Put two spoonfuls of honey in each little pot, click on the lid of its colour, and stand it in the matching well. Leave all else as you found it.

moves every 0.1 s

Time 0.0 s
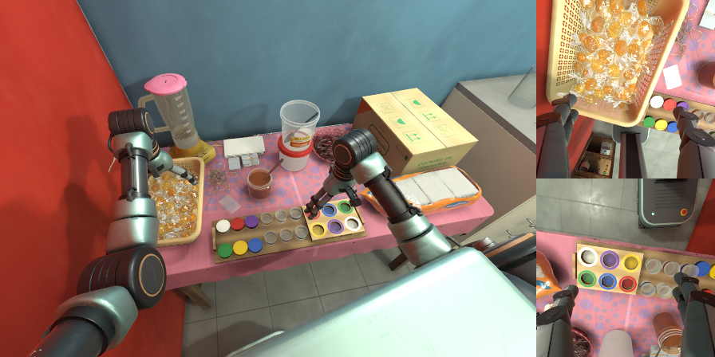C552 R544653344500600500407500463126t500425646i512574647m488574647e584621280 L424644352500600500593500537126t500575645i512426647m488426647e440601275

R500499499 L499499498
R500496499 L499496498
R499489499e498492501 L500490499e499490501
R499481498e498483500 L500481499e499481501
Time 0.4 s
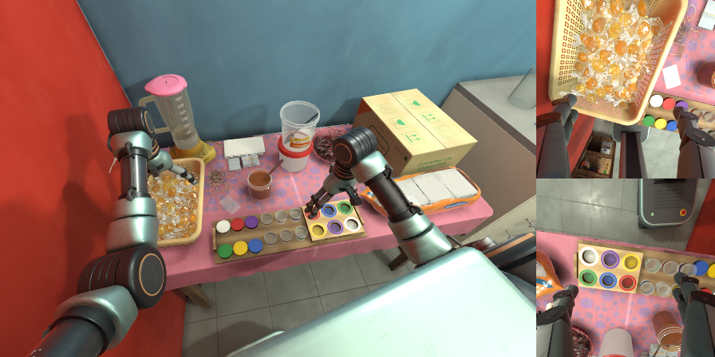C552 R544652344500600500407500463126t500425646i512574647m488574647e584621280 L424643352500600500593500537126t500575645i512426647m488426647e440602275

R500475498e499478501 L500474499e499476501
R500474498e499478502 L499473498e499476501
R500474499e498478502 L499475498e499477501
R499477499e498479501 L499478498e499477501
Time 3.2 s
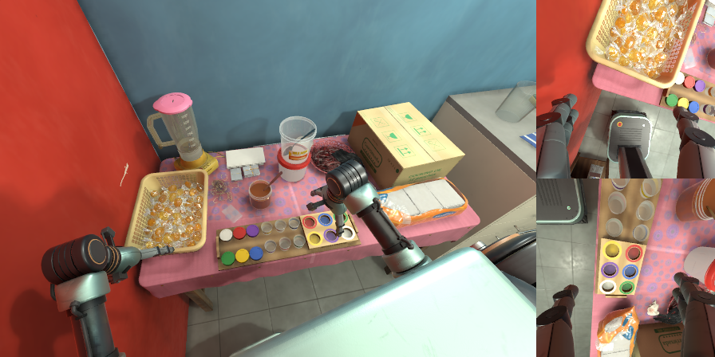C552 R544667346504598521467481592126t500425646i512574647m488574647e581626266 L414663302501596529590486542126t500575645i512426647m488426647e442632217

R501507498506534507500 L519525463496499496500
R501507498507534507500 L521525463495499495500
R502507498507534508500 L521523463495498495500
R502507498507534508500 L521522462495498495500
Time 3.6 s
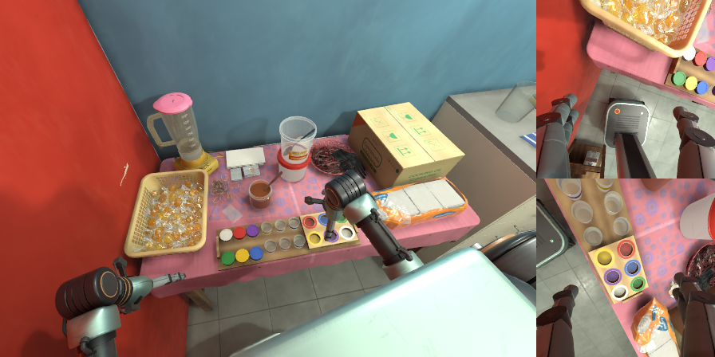C552 R545670346505596527510472596126t500425646i512574647m488574647e580627261 L421672289506597523588484545126t500575645i512426647m488426647e449631203

R502506498507533509500 L522521461495498495500
R502505497507531509500 L521519462495498495500
R502504498507528508500 L520517463494498495500
R501504498506524507500 L518514466495498496500
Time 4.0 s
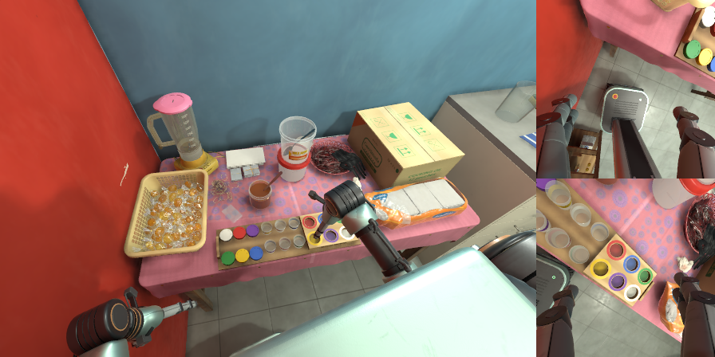C552 R545673346508594534558468575126t500425646i512574647m488574647e579627257 L431681271513598515585481549126t500575645i512426647m488426647e455628191

R501502498504516505500 L513509475496498497500
R501501498503510503500 L509506483
R501500499501505502500 L504503492499499499500
hold
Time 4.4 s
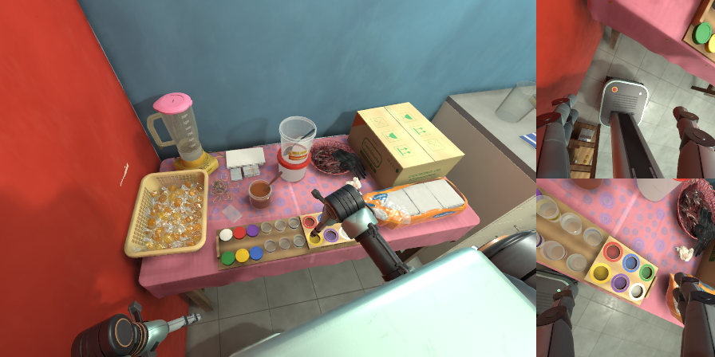C552 R546674345508593536569468565126t500425646i512574647m488574647e578627255 L435684265515598513583481552126t500575645i512426647m488426647e459625185

hold
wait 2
L500499499
R499498499
L500499499
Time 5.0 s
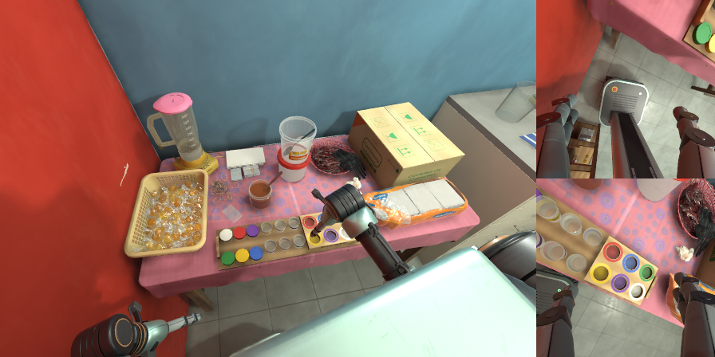C552 R546673345508593536569468565126t500425646i512574647m488574647e579627255 L435684265515598512583481552126t500575645i512426647m488426647e458625185

hold
R500499499
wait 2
B499500508
B497501522
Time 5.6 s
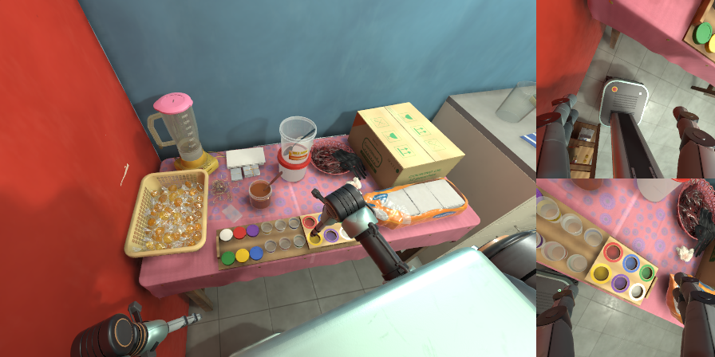C552 R546673345508593536569468565126t500425646i512574647m488574647e579627255 L435684265515598512583481552126t500575645i512426647m488426647e459625185

B495501538
L499499498 B493502552
B491502563
B490502569
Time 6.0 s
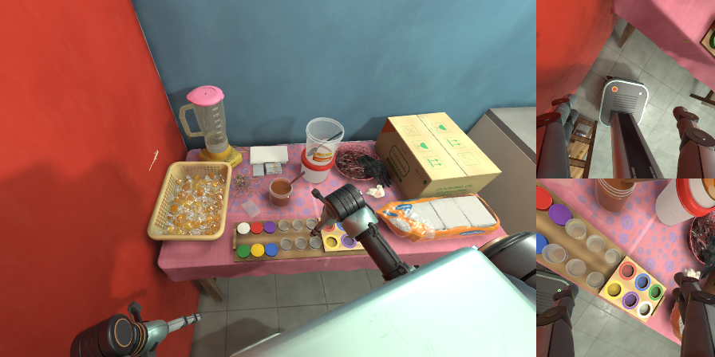C552 R546673345508593536569469565126t500425646i512574647m488574647e579627254 L435684265515598512583481552126t500575645i512426647m488426647e458625185

B490502570
B491502566
B492502560
B493501549
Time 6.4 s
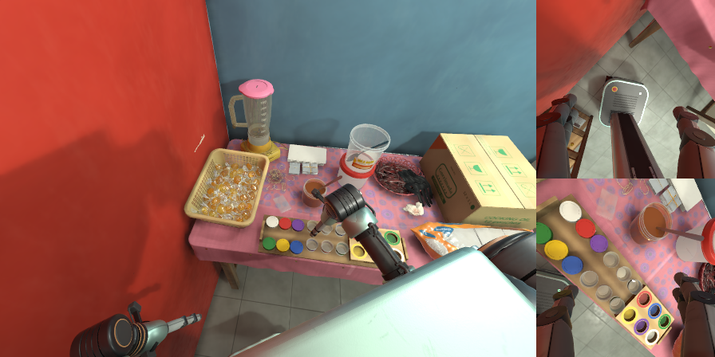C552 R546673345508593536569468565126t500425646i512574647m488574647e579627255 L435684265515598513583481552126t500575645i512426647m488426647e458625185

B496501532
B498500516
hold
hold
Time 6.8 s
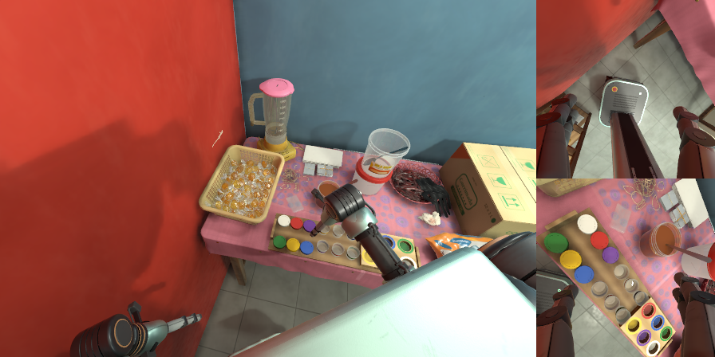C552 R546673345508593536569468565126t500425646i512574647m488574647e579627255 L435684265515598513583481552126t500575645i512426647m488426647e458625185

hold
hold
hold
R501500499499498500500t500506500i500494500m500494500
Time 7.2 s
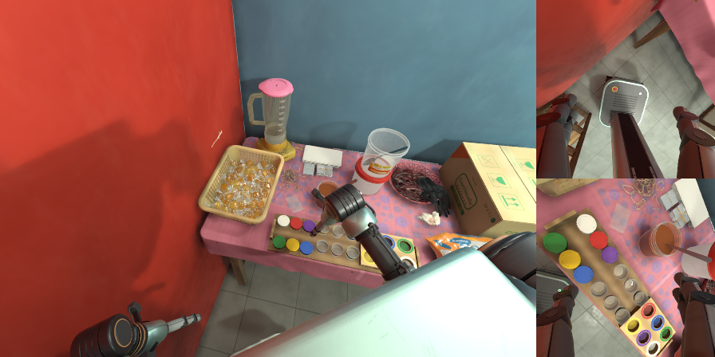C552 R546673345508593536569468565126t500425646i512574647m488574647e579627255 L435684265515598512583481552126t500575645i512426647m488426647e458625185

R504501499498495499500t500512500i500488500m500488500
R508503500497490499500t500511500i500489500m500489500
R511505500495486499500t500509499i500490499m500490499
R513505500494484498500t500507500i500489500m500489500
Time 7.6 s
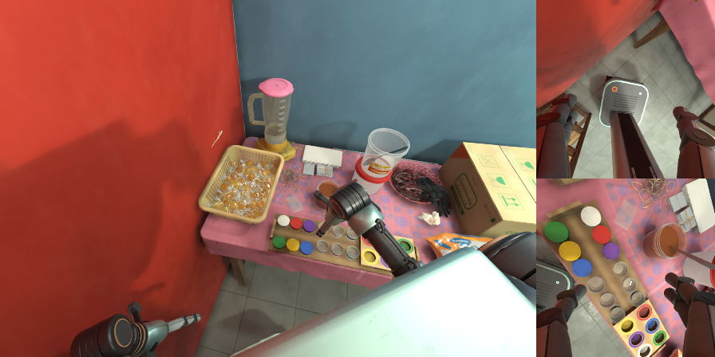C552 R549675345505594533559471575106t500438646i512560647m488560647e585624258 L435684265515598512583481552126t500575645i512426647m488426647e458625185

R512505500494483498500t500506500i500489500m500489500
R512505500494483498500t500506500i500488500m500488500
R512506500494483498500t500507500i500489500m500489500
R512505500494483498500t500507500i500489500m500489500
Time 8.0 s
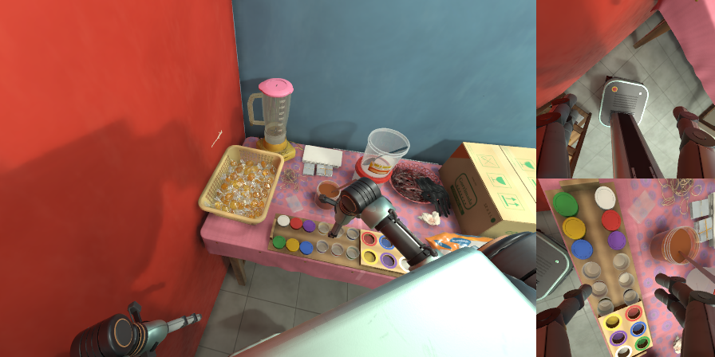C552 R554678345501597525538477590084t500446646i512547647m488547647e593620262 L435684265515598512583481552126t500575645i512426647m488426647e458625185

R512505500494483498500t500508500i500488500m500488500
R513505500494483498500t500509500i500495500m500495500
R512506500494483498500t500509500i500495500m500495500
R512506500494483498500t500509500i500497500m500497500
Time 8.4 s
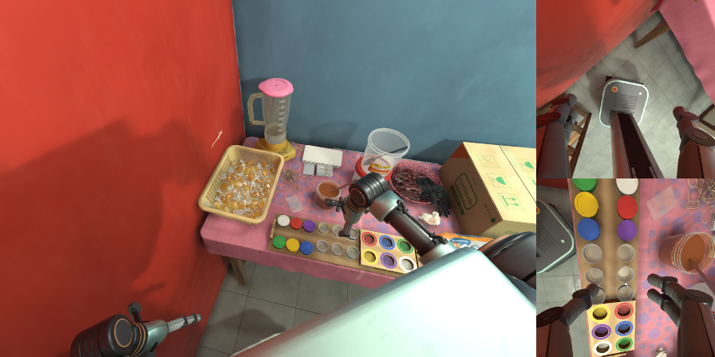C552 R558680345499599517517483597066t500454646i512538647m488538647e597616267 L435684265515598512583481552126t500575645i512426647m488426647e458625185

R512506500494483498500t500504500
R512505500494483498500t500506499i500493499m500493499
R512505499494483498500t500503500i500499500m500499500
R512506500495484498500t500506499i500496499m500496499
